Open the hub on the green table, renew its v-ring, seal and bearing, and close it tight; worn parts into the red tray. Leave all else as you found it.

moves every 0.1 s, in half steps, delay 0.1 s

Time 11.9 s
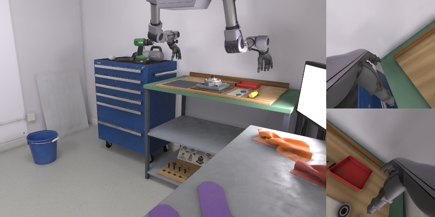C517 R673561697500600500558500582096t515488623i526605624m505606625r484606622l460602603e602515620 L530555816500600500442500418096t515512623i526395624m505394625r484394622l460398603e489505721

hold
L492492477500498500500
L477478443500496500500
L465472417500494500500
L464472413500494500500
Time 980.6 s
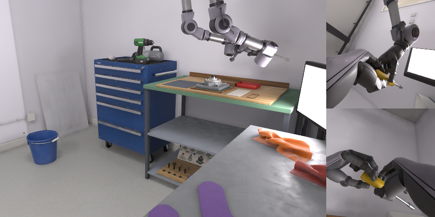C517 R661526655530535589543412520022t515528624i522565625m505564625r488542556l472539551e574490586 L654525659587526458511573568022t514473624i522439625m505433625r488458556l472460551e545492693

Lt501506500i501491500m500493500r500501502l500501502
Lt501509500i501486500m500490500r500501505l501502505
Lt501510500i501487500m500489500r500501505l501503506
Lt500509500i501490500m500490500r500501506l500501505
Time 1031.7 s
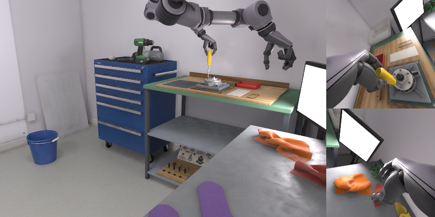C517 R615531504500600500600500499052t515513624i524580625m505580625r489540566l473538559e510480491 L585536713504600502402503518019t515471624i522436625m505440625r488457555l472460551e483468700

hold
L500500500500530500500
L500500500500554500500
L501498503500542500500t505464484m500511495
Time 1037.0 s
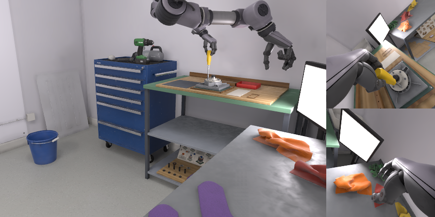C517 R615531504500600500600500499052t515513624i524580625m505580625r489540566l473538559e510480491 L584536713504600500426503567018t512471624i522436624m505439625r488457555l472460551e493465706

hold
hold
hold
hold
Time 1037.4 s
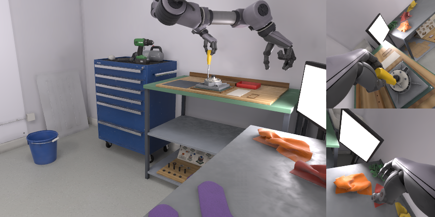C517 R615531504500600500600500499052t515513624i524580625m505580625r489540566l473538559e510480491 L584535713504600500425503567018t512471624i522436625m505439625r488457555l472460551e493464706

L500496500t509465485
hold
L500496500
hold
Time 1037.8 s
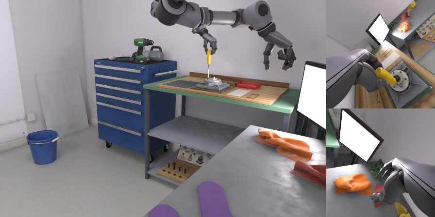C517 R615531504500600500600500499052t515513624i524580625m505580625r489540566l473538559e510480491 L584534713504600500425503567018t514471624i522435625m505440625r488457555l472460551e493464707

L500498500
hold
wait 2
R499486537500490500500 L499474502
R497472573500480500500 L499450502
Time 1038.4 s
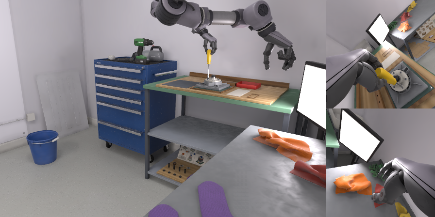C517 R615531504500600500600500499052t515513624i524580625m505580625r489540566l473538559e510480491 L584534713504600500425503567018t515471624i522435625m505440625r488457555l472460551e493464707

R497466593500476500500 L500440504
R499464590499476502500 L502444495500494500500
R497462589499476502500 L507454479499470502500
R498464591502476501500 L515464463498444504500
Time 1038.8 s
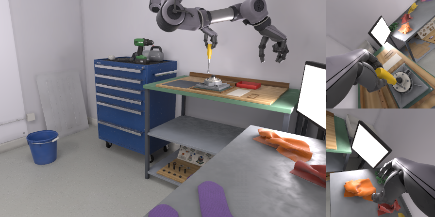C517 R614524521500600499599500514052t515513624i524580625m505580625r489540566l473538559e511487506 L584523713504600501424503565018t515471624i522435625m505440625r488457555l472460551e490454714

R497466584502476501500 L518474447497426503500
R498466581500478500500 L523476440497418501500
R498478552500486500500 L524476443499414502500
R501492518 L523478449499420502500
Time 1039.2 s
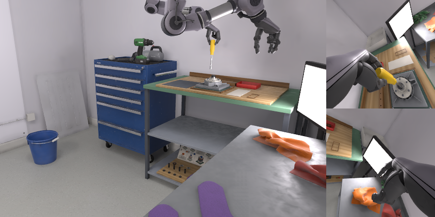C517 R614517539501600500595500531052t515513624i524580625m505580625r489540566l473538559e514492530 L588517703501600500403501522018t515471624i522435625m505440625r488457555l472460551e483460707

L514486465499448502500
hold
R498502504
hold
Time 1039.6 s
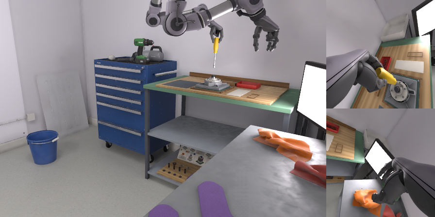C517 R614515541500600500594500533052t515513624i524580625m505580625r489540566l473538559e515492533 L591513696500600500401500483018t515471624i522435625m505440625r488457555l472460551e486478687

Lt507464484
hold
B503503500
B509510500
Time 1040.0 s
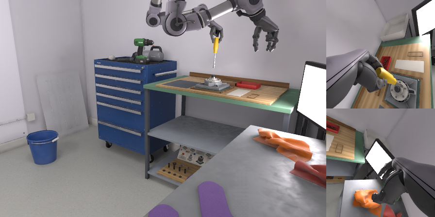C517 R613516542500600500594500533052t515513624i524580625m505580625r489540566l473538559e515492533 L591514696500600500401500484018t516471624i522435625m505441625r488457555l472460551e486478687

B517520500
B526531500
B533539499
B538544499
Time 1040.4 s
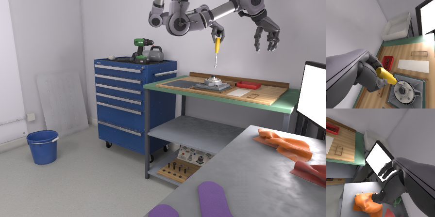C517 R618516550500600500594500533052t515513624i524580625m505580625r489540566l473538559e520492542 L596514705500600500401500484018t516471624i522435625m505441625r488457555l472460551e492479695

B541547499
B541547500
B538544500
B534539500
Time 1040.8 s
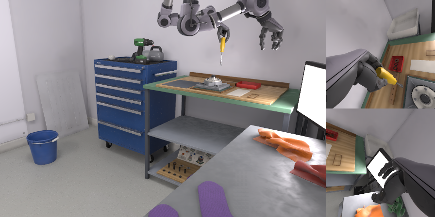C517 R632516572500600500594500533052t515513624i524580625m505580625r489540566l473538559e533492564 L610513727500600500401500484018t516471624i522435625m505441625r488457555l472460551e505478717

B528532499
B520523499
B511513500
hold
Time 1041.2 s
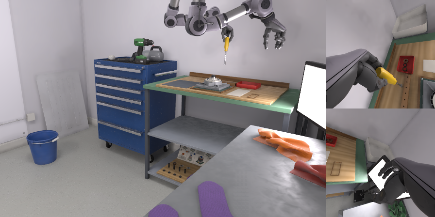C517 R642516588500600500594500533052t515513624i524580625m505580625r489540566l473538559e543492580 L620513743500600500401500484018t516471624i522435625m505441625r488457555l472460551e516478734

hold
hold
hold
hold
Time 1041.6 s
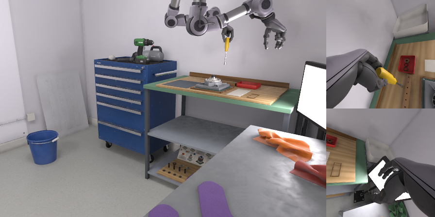C517 R642516589500600500594500533052t515513624i524580625m505580625r489540566l473538559e544492581 L620514743500600500401500484018t516471624i522435625m505441625r488457555l472460551e516478734

L514504460500512480500t505464484m500511495
L527510420502522461500
L530516399501526454500
L532514400502528452500
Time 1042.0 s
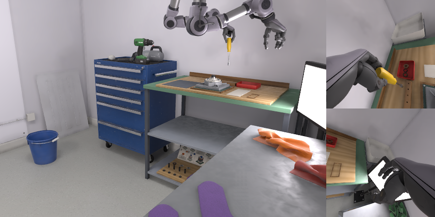C517 R642516589500600500594500533052t515513624i524580625m505580625r489540566l473538559e544492581 L624515736513599500401513492018t516471624i522435625m505441625r488457555l472460551e514483725

L531514407501528454500
R502500505503498497500 L532514405499528453500
R508502530519492487500 L535516404500528452500
R512506556535484476500 L533516407500528452500
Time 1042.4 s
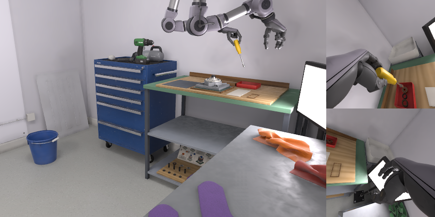C517 R643516589501600501594499533052t515513624i524580625m505580625r489540566l473538559e544492581 L632517715545589495411545512018t516471624i522435625m505441625r488457555l472460551e511488702

R514508566541480472500 L531516413500526456500
R514508566542480471500 L531514417499524458500
R516508562541480472500 L532514420498524460500
R516508562541482472500 L529514421500526461500
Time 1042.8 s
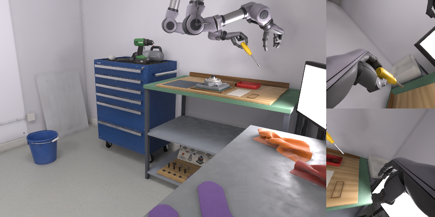C517 R646517603517595527587473542052t515513624i523580625m505580625r489540566l473538559e539491576 L640520695569571486434570527018t515471624i522435625m505441625r488457555l472460551e513490695

R518508563542482471500 L531512422500526461500
R520510568544480470500 L533512416499528458500
R521512571547478469500 L538514412499530453500
R521512569546478470500 L540514413499530453500
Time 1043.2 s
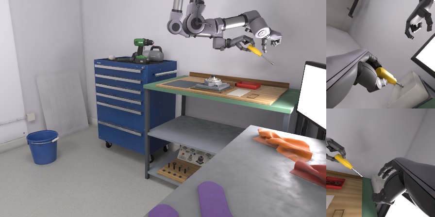C517 R650518618529577557572444541052t515513624i523580625m505580625r489540566l473538559e540491571 L647523677583549473462585537018t515471624i522435625m505441625r488457555l472460551e523492697

R522514572546478470500 L536512420497526457500
R525512571545478468500 L521504454498516475500
R522508567544480470500 L507500485500508491500
R514500542528488482500 L499502502501504498500
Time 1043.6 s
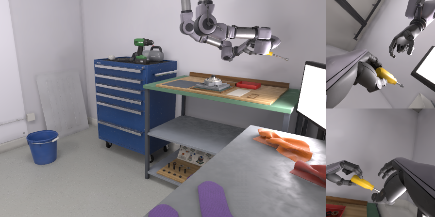C517 R655520634532548582551419528052t515513624i523580625m505580625r489540566l473538559e555492571 L654524661588524459493591540018t515471624i522435625m505441625r488457555l472460551e543492693

R507498514511496494500
hold
hold
hold
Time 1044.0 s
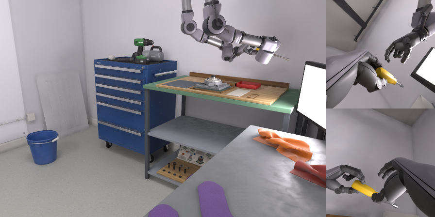C517 R657520639531535589543412520052t515513624i523580625m505580625r489540566l473538559e563492574 L654525661588524458495591541018t515471624i522435625m505441625r488457555l472460551e544492694

R500500500 L500498500
hold
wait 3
L499500497
R499500497
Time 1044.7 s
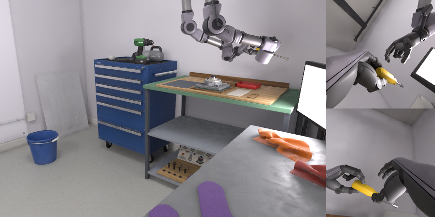C517 R657520640531535589543412520052t515513624i523580625m505580625r489540566l473538559e563492574 L654524661587524458495591541018t515471624i522435625m505441625r488457555l472460551e544492694

hold
hold
hold
R505510524
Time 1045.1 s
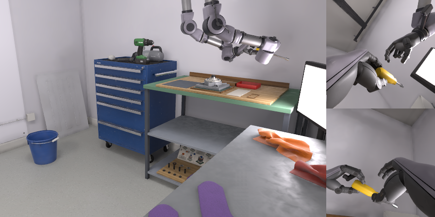C517 R657520639531535589543412520052t515513624i523580625m505580625r489540566l473538559e563492574 L654524661587524458495591541018t515471624i522435625m505441625r488457555l472460551e544492693

R510520551
R513524563
R512524556
R512520547
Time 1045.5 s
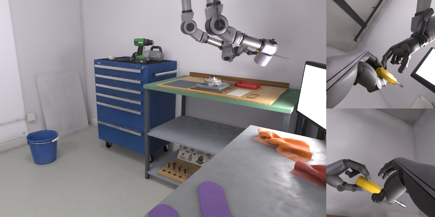C517 R659524649531534589543412519052t515513624i523580625m505580625r489540566l473538559e567491580 L654524661588524458495591541018t515471624i522435625m505441625r488457555l472460551e544492693

R510514535 Lt504464484
R505506518
R502502505
hold
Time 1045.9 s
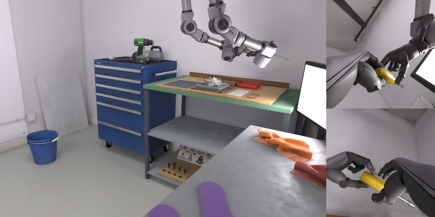C517 R660526655531534589543412519052t515513624i523580625m505580625r489540566l473538559e573490586 L654524661587524458495591541018t514471624i522435625m505440625r488457555l472460551e544492693

hold
hold
R500502500t500504500i500497500m500497500
Rt500506500i500495500m500495500
Rm500495500
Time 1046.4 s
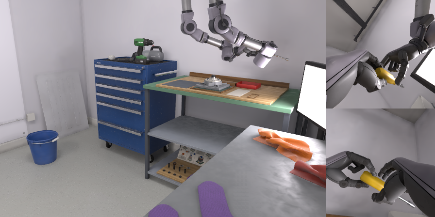C517 R660527655531535589543412520049t515515624i523578625m505579625r489540566l473538559e573490586 L654524661587524458495591541018t514471624i522435625m505440625r488457555l472460551e544492693

Rt500504500i500496500m500495500 Lt507464484
Rt500503500i500495500m500495500
Rt500503500m500495500
Rt500503500i500496500m500495500
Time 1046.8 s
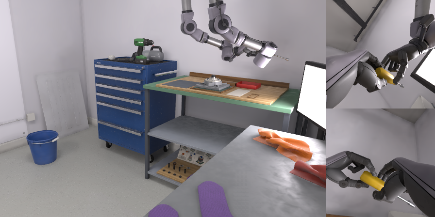C517 R660527655531535589543412520037t515520624i523572625m505572625r489540566l473538559e573490586 L654524661587524458495591541018t515471624i522435625m505440625r488457555l472460551e544492694

Rt500504500i500496500m500495500
Ri500496500m500495500
Rt500504500i500496500m500495500
Rt500504500i500496500m500499500
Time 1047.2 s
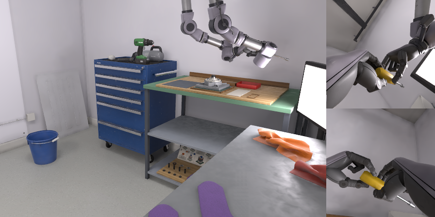C517 R660527655531535589543412520028t515524624i522567625m505566625r489540566l473538559e573490586 L654524661587524458495591541018t515471624i522435625m505440625r488457555l472460551e544492694

Rt500499500i500496500m500501500
Rt500501500i500501500m500498499
Rt501515496i500494498m500490497r500500499l500500499
Rt503530490i499486495m500484494r500500497l500500497
Rt504539483i498480493m500480491
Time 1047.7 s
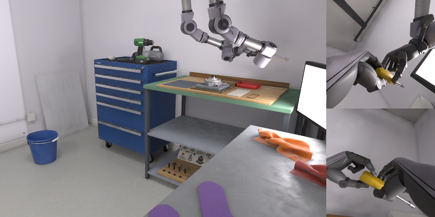C517 R660527655531535589543412520025t515525624i522565625m505565625r489540566l473538559e573490586 L654524661587524458495591541018t515471624i522435625m505440625r488457555l472460551e544492693

Rr500500497l500500498
Rm500480491r500500497l500500498
Rl500500498
Rm500480490r500500497l500500498
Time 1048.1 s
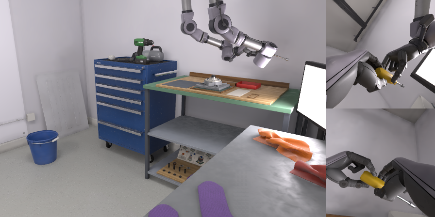C517 R660527655531535589543412520022t514527624i522564625m505565625r489540562l473538556e573490586 L654524661587524458495591541018t515471624i522435625m505440625r488457555l472460551e544492693

hold
Rt505537484i498480493r500501497l500501498
hold
hold
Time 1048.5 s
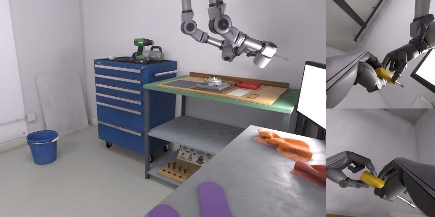C517 R660527655531535589543412520022t514527624i522564625m505565625r488541558l473538553e573490586 L654524661587524458495591541018t515471624i522435625m505440625r488457555l472460551e544492693

Rr500501498l500501499
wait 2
Rr500501500l500501499 Lt504481494i499513496m500506497
Lt499500500i500501500m500501500
Lt500501500i500499500m500499500
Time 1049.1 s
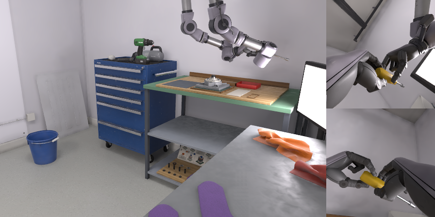C517 R660527655531535589543412520022t514527624i522564625m505565625r488543556l472540551e573490586 L654524661587524458495591541019t515472624i522435625m505440625r488457555l472460551e544492694

hold
Lt500499500i500499500m500499500
Lt500500499i500499500m500499500
Lt500504500i500495500m500494500
Lt501507499i501491500m500487499r500502505l500501504
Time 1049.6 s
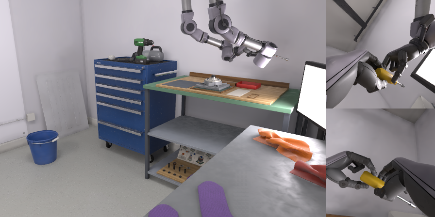C517 R660527655531535589543412520022t514527624i522564625m505564625r488543556l472540551e573490586 L654524661587524458495591541024t514475624i522433625m505438625r488457555l472460551e544492694

Lt501509500i501489500m500486500r500501505
Lt500508500i501490500m500489500r500501505l500501505
Li500495500r500501505l500501504
Lt500502500i500499500m500498500r500501505l500501504
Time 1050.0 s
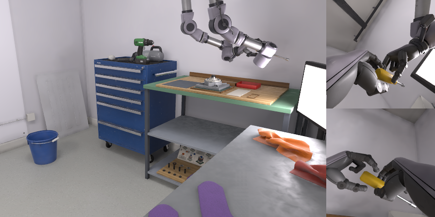C517 R660527655531535589543412520022t514527624i522564625m505564625r488543556l472540551e573490586 L654524661587524458495591541048t515484624i523420625m505423625r488459561l473461556e544492694

Rt506538483 Li500502500r500501504
hold
hold
L475492513
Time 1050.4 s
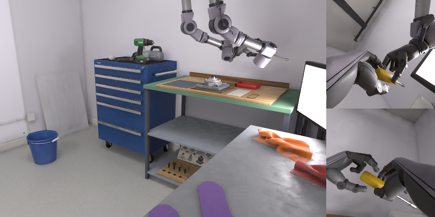C517 R660527655531535589543412520022t515527624i522564625m505564625r488543556l472540551e573490586 L654524661587524458495591541049t515485624i523421625m505422625r489460566l473462559e544492694

L449486525
L432486533
L440482536498498504500
L455482561499484526500
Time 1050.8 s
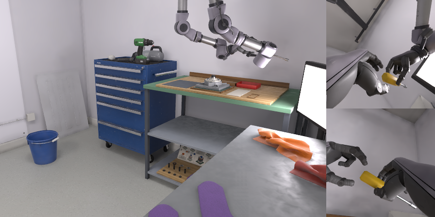C517 R660527655531535589543412520022t515527624i522564625m505564625r488543556l472540551e573490586 L643522666587525458494591541049t515485624i523421625m505422625r489460566l473462559e533492696

L470484581500472548500
L478484578499470550500
L486484564497474540500
L491488558497476536500
